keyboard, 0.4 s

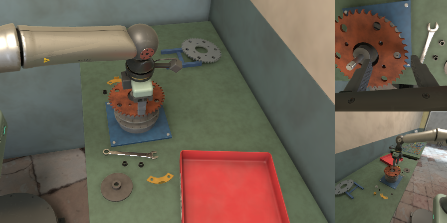R -50 621 627, -4 98 19, 21 19 -96, 62. Camera 777, 3 73 69, 100 -4 0

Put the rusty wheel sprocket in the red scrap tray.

> a2 r1 w4 k9 l2
